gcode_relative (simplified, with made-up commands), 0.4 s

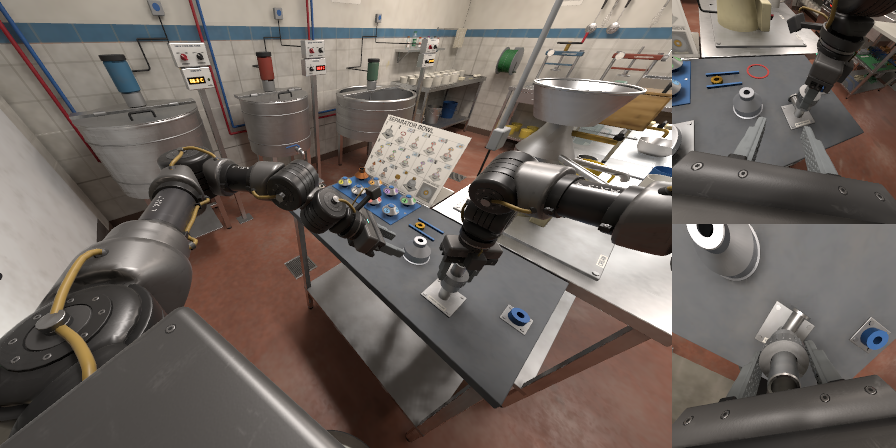R 581 -15 99, 0 0 -100, 47 -88 0, 57. L 523 140 178, 55 -61 -57, -74 -67 0, 49. Base. Camera 121 47 571, 64 42 -65, 55 -84 0

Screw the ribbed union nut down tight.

T1 G91 G1 X0.1 Y-0.1 Z-0.3 A0.0 B0.0 C-1.5 S68.3
